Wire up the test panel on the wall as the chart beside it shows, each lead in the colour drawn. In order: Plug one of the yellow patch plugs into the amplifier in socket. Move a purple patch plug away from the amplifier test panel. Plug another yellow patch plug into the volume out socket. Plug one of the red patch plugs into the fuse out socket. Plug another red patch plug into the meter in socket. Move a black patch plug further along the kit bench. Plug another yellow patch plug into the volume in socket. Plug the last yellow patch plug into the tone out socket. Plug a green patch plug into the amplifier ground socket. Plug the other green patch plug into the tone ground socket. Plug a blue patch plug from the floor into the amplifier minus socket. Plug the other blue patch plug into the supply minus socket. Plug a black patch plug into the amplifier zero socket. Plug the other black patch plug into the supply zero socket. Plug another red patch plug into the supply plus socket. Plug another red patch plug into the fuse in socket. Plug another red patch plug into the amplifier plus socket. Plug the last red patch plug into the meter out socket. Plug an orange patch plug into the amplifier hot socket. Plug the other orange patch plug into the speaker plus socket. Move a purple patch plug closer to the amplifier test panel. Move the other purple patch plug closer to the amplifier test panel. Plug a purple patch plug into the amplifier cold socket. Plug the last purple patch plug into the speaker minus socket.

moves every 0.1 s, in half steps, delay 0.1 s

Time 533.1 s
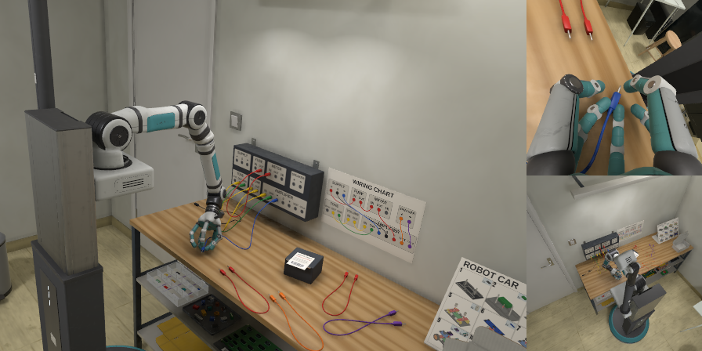C520 R461721639492565424408524530040t500464646i534489646m521529647r501511644l492490646e440587653

R553484488499464498500
R560500490500458500500
R552516491500462500500
R540526493500472500500
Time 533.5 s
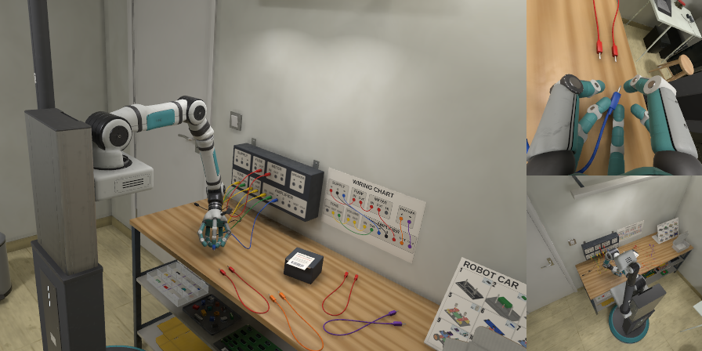C520 R473719637513565425403524503040t500464646i534489646m521529647r501511644l492490646e440586652

R524528495500484500500
R509526496500492500500
R501518497
R499510498
